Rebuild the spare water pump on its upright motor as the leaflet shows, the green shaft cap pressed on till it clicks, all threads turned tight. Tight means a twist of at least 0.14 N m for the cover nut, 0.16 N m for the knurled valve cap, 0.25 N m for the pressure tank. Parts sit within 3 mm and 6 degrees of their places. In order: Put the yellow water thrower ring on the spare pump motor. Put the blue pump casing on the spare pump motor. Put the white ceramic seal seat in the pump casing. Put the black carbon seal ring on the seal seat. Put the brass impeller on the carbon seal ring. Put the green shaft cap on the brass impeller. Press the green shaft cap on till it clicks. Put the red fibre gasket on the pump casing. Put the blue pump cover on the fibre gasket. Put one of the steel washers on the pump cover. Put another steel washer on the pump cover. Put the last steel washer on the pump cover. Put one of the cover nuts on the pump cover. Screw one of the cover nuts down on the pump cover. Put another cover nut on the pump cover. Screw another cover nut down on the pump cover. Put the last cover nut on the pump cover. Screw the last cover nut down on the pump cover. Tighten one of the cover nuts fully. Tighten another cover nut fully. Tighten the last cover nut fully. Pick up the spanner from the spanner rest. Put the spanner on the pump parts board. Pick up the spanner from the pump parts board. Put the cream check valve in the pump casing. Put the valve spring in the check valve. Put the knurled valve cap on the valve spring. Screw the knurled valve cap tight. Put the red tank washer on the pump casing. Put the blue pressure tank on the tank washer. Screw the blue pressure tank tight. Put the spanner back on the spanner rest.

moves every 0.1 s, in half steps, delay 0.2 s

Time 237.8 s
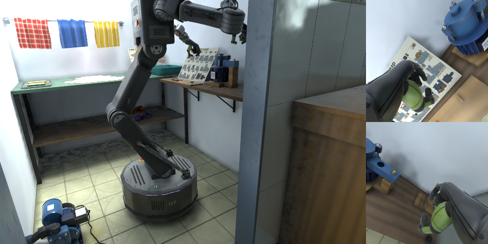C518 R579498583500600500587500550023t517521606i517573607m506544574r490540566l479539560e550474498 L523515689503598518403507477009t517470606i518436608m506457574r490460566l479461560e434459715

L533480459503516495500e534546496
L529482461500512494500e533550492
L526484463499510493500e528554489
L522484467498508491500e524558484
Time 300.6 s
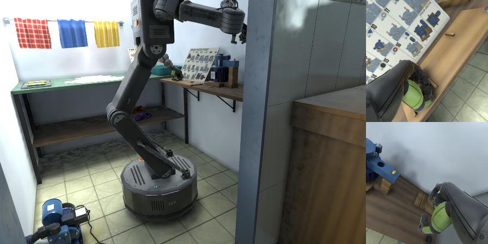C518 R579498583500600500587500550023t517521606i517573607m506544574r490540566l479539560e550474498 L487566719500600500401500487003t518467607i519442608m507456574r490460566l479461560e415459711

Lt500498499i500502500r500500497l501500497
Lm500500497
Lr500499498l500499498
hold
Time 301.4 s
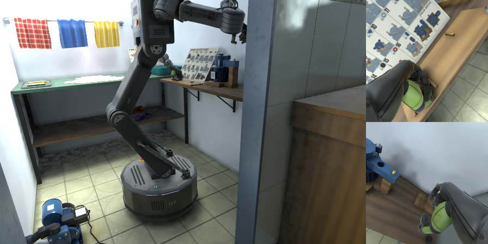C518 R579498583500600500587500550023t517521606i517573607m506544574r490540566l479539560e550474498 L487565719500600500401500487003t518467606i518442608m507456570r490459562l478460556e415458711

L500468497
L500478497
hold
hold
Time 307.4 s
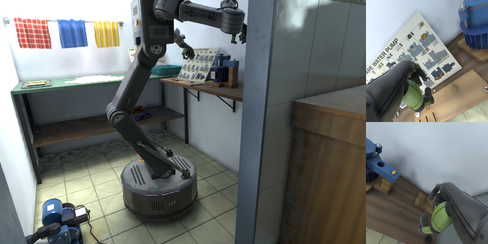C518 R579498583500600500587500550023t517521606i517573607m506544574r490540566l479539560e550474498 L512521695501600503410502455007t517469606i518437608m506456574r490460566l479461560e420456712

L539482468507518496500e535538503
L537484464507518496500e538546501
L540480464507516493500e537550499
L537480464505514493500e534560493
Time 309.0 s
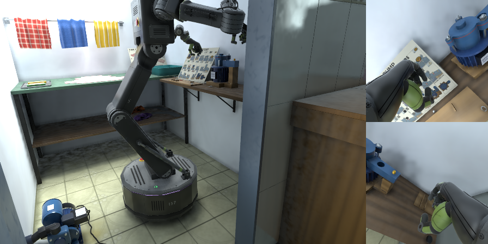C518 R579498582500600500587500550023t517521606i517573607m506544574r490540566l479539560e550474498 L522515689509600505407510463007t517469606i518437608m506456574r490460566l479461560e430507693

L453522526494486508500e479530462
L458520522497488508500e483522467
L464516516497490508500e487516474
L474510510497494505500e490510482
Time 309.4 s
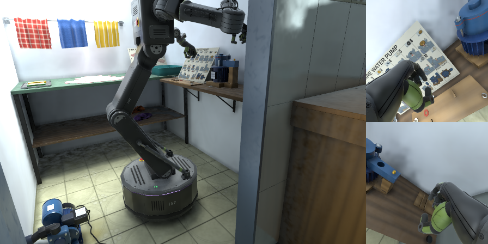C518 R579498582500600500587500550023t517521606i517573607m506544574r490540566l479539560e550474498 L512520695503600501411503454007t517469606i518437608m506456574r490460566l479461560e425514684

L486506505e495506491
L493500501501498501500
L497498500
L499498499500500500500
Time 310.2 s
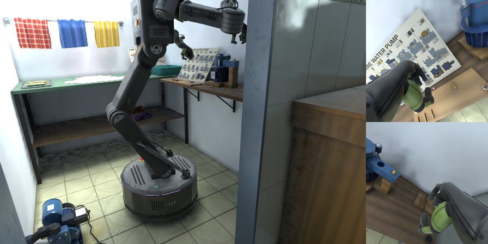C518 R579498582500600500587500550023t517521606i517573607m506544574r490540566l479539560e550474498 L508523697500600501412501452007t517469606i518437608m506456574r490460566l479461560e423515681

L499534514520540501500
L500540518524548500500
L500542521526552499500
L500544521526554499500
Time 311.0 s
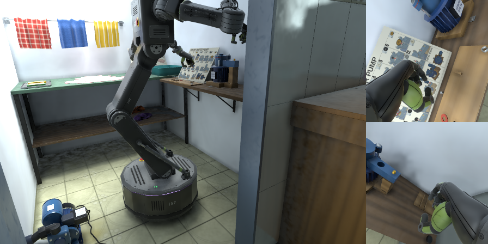C518 R579498582500600500587500550023t517521606i517573607m506544574r490540566l479539560e550474498 L509539706510595531402505518007t517469606i518437608m506456574r490460566l479461560e408504686

L499542520518540500500
L500542518513526499500
L503542516507512499500
L506542513e514516495
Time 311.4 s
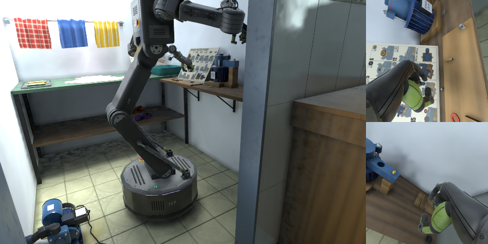C518 R579498583500600500587500550023t517521606i517573607m506544574r490540566l479539560e550474498 L510550711521589540411500547007t517469606i518437608m506456574r490460566l479461560e407498691

L508538512e517520492
L504532510e514516495
L503516506500500500500
L500504500
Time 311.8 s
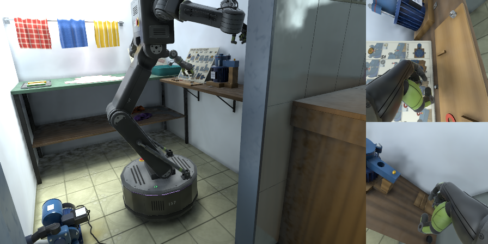C518 R579498583500600500587500550023t517521606i517573607m506544574r490540566l479539560e550474498 L512557714521589540412500547007t517469606i518437608m506456574r490460566l479461560e410501690

hold
hold
L500512506
L502524514
L502524511
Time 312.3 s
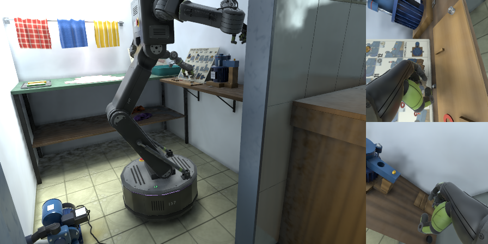C518 R579498583500600500587500550023t517521606i517573607m506544574r490540566l479539560e550474498 L512558714521589540412500547007t517469606i518437608m506456574r490460566l479461560e410502690

L501516504
L500512500
L499510501
L499506501
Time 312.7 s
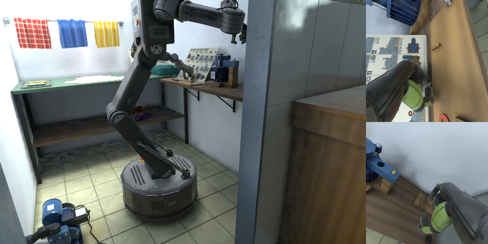C518 R579498583500600500587500550023t517521606i517573607m506544574r490540566l479539560e550474498 L512563716521589540412500547007t517469606i518437608m506456574r490460566l479461560e412503690

L500500500
hold
hold
hold
hold
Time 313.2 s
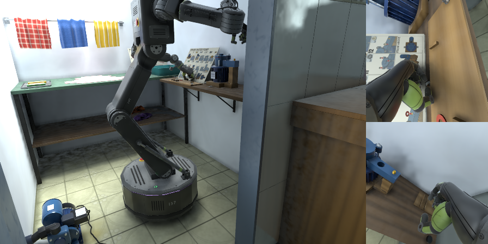C518 R579498583500600500587500550023t517521606i517573607m506544574r490540566l479539560e550474498 L513565716521589540412500547007t517469606i518437608m506456574r490460566l479461560e413504690

L500500500t500496501i500505500
hold
Li500505500
L500500497t501498500i501505500
Li501505500
Lt501498500i501505500
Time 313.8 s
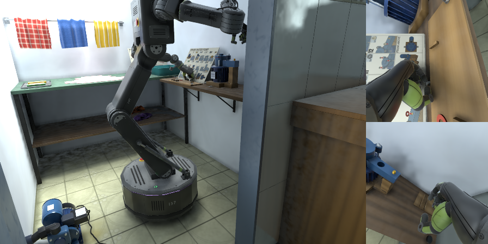C518 R579498582500600500587500550023t517521606i517573607m506544574r490540566l479539560e550474498 L513565717521589540412500547001t517465606i518441608m506456574r490460566l479461560e413504690

L499500499t501503501i501505500
Lt501500500i500502499r500500499
Lt501499499i500502498m500500497r500500497l500500498
Lt501497499
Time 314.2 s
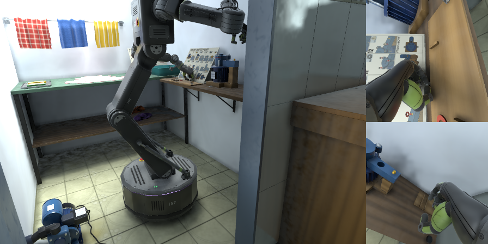C518 R579498583500600500587500550023t517521606i517573607m506544574r490540566l479539560e550474498 L513565716521589540412500547000t517465606i519446609m506456574r490460566l479461560e413504690

Lt501496499i500502499m500500497r500500497l501500497
Lm500500497r500500497
Lt501497499m500500497r500500497l501499497
L499498499m500500497
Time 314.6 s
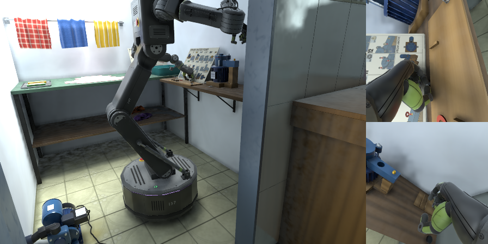C518 R579498583500600500587500550023t517521606i517573607m506544574r490540566l479539560e550474498 L513565717521589540412500547000t517464606i519446608m506456571r490460563l479461557e413504690

L499494499m500500497r500499498l500499498
L499488499
L499480499t500498499m500500499r499499499
L499478499
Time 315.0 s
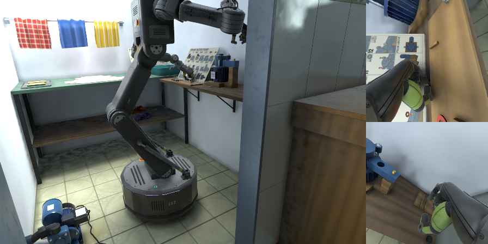C518 R579498583500600500587500550023t517521606i517573607m506544574r490540566l479539560e550474498 L513564716521589540412500547000t517464606i519446608m507456567r491460560l479460554e413503690

L499484499m500500501
Lr500499501l500500501
hold
hold
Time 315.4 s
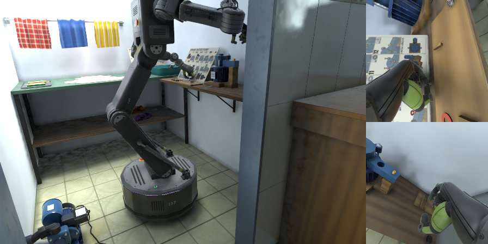C518 R579498583500600500587500550023t517521606i517573607m506544574r490540566l479539560e550474498 L513561716521589540412500547000t517464606i519447608m507456567r490459560l479460554e412502691

L489496491
L477494483
L469494477
L465494475
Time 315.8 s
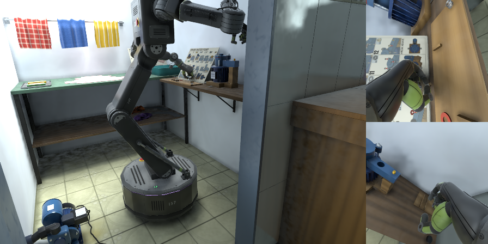C518 R579498583500600500587500550023t517521606i517573607m506544574r490540566l479539560e550474498 L510561715521589540412500547000t517464606i519447608m507456567r490459561l479460555e409501690

L465496475
L469500477e470496481
L481506485
L491510492
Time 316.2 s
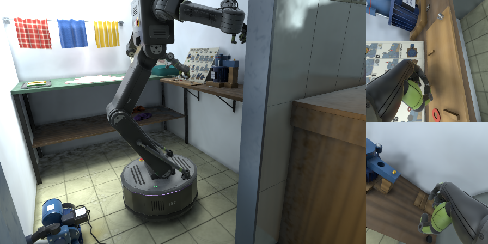C518 R579498582500600500587500550023t517521606i517573607m506544574r490540566l479539560e550474498 L503561710521589540412500547000t517464606i519447608m507456567r490459561l479460555e402499687

L495508497t500499500i500501500
Lt500501500i500499500
Lt500504501i499497500
Lt500506501i499494500
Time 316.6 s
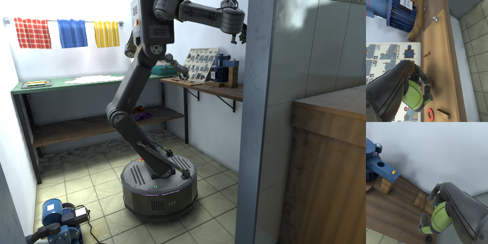C518 R579498583500600500587500550023t517521606i517573607m506544574r490540566l479539560e550474498 L502562709521589540412500547000t517464606i519446608m507456567r490459561l479460555e402500686

Lt500509501i499487500m500500502r500500502l500500502
Lt500506500i499489500m500499503r500501503
Lm500499504r500502503
Lm500500505r500501503l500500502
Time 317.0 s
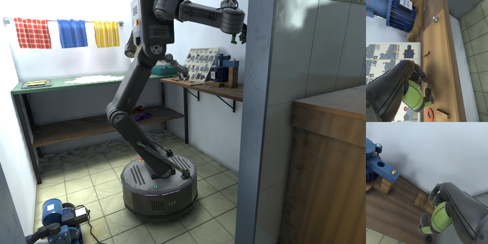C518 R579498583500600500587500550023t517521606i517573607m506544574r490540566l479539560e550474498 L502562709521589540412500547012t517472607i518435608m507456569r490459562l478460556e402500686

hold
Lr500500502
Lr500500501
Ll501501501
hold
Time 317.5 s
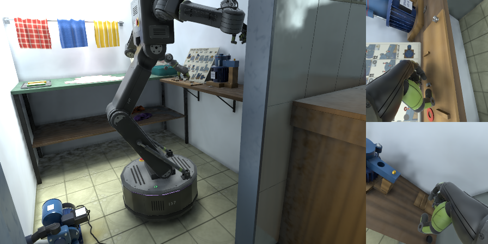C518 R579498583500600500587500550023t517521606i517573607m506544574r490540566l479539560e550474498 L502562709521589540412500547014t517473606i518433608m507456574r490460566l479461559e402500686

hold
L494500503
L490500507
L488500508
L490498507
L490498504
L490498504
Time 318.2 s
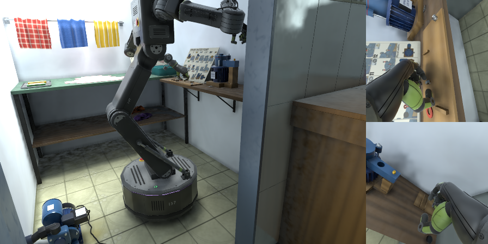C518 R579498583500600500587500550023t517521606i517573607m506544574r490540566l479539560e550474498 L500563711521589540412500547014t517473606i518433608m507456574r490460566l479461559e401498687

L490498504
L493498504
L494498503
L497498500
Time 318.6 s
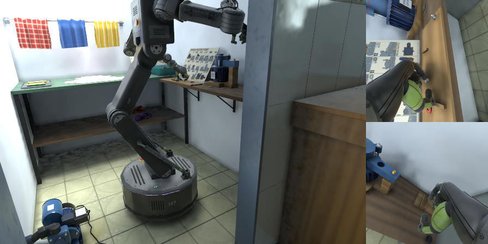C518 R579498583500600500587500550023t517521606i517573607m506544574r490540566l479539560e550474498 L499563712521589540412500547014t517473606i518433608m507456574r490460566l479461559e399497687

hold
hold
hold
hold
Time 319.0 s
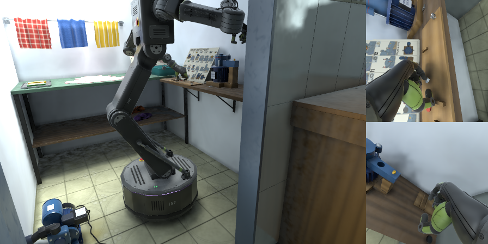C518 R579498583500600500587500550023t517521606i517573607m506544574r490540566l479539560e550474498 L498563712521589540412500547014t517473606i518433608m507456574r490460566l479461559e399496687

hold
L499496499i500501500
L500490497
L502482496500498500500
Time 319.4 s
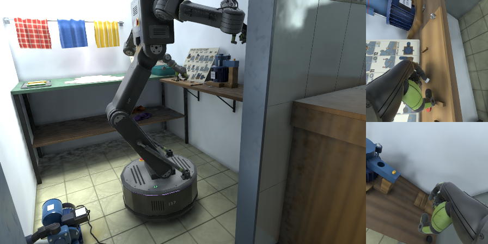C518 R579498583500600500587500550023t517521606i517573607m506544574r490540566l479539560e550474498 L498563712521589540412500547014t517473606i518433608m507456574r490460566l479461559e399496687

L502484496494488500500
L502488496489478499500
L503492497483464499500
L503492497477452499500
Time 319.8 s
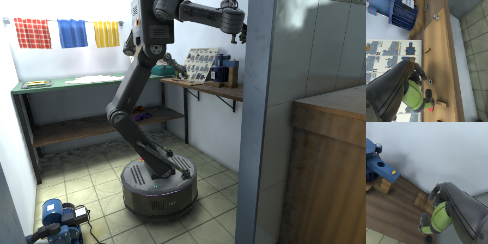C518 R579498583500600500587500550023t517521606i517573607m506544574r490540566l479539560e550474498 L499560712518591538408502539013t517473606i518434608m507456574r490460566l479461559e399498685

L503492497475448499500
L501492499473448500500
L501492499473448500500e528552451
L501492499476446500500
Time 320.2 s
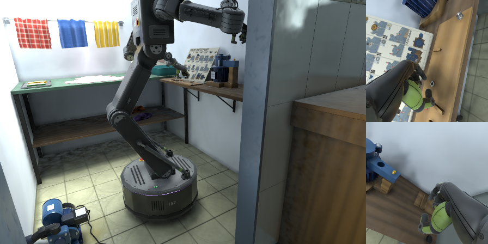C518 R579498582500600500587500550023t517521606i517573607m506544574r490540566l479539560e550474498 L499559711508596527401506508013t517473606i518434608m507456574r490460566l479461559e402509676

L501494499476446500500
L501494499476450500500
L499494499479460500500
L499496499484470501500
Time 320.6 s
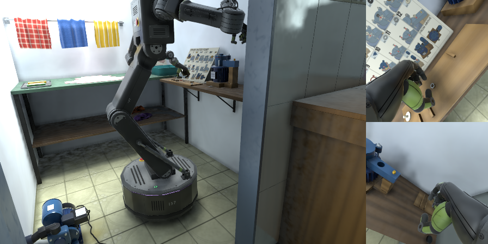C518 R579498582500600500587500550023t517521606i517573607m506544574r490540566l479539560e550474498 L499558711501600509405504468013t517473606i518434608m507456574r490460566l479461559e409518667

L499498499493484501500
hold
hold
L499510501
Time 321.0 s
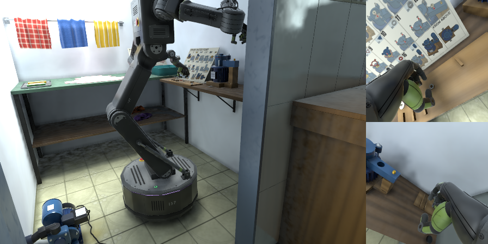C518 R579498582500600500587500550023t517521606i517573607m506544574r490540566l479539560e550474498 L499558710500600500413500451013t517473606i518434608m507456574r490460566l479461559e412520664

L499522501
L499528501
L497526500
L499520499
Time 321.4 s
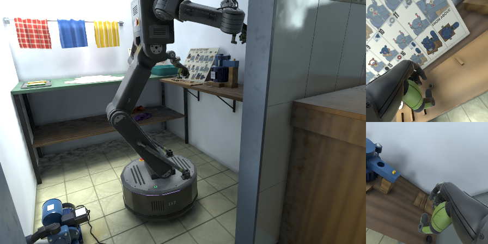C518 R579498582500600500587500550023t517521606i517573607m506544574r490540566l479539560e550474498 L499561710500600500413500451013t517473606i518434608m507456574r490460566l479461559e412521664

L499512499
L500504500
L497502500
Li499499501
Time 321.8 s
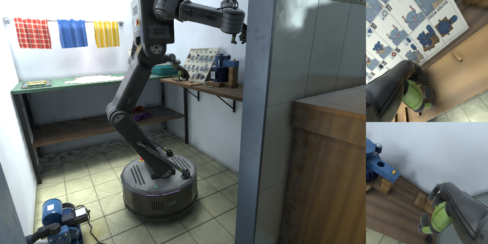C518 R579498582500600500587500550023t517521606i517573607m506544574r490540566l479539560e550474498 L499565711500600500413500451013t517473606i518434607m507456574r490460566l479461559e413521663

Lt500495500i500504501
L497500500500500500500
Li500504501
Lt500497500i500505500
Li500505500
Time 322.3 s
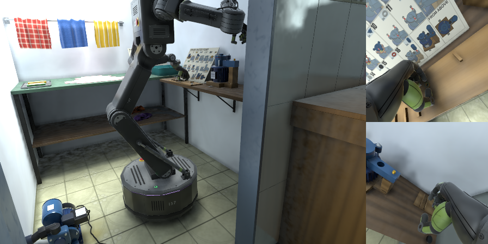C518 R579498582500600500587500550023t517521606i517573607m506544574r490540566l479539560e550474498 L500565711500600500413500451007t517469606i518437608m507456574r490460566l479461559e412521663

Lt500498500
L497502497t500498500i500505501
Lt500500499i500501499
Li500501499m500500497r500499498l500500498
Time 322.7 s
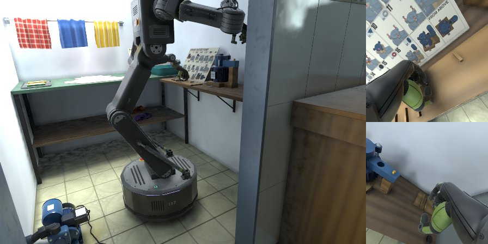C518 R579498582500600500587500550023t517521606i517573607m506544574r490540566l479539560e550474498 L499565711500600500413500451003t517467607i518442608m507456574r490460566l479461559e412521663

Lt501497498i501503498r500500497
Lt501497499i500503500m500500497l500500497
Lm500500497r500500497
Ll500499498
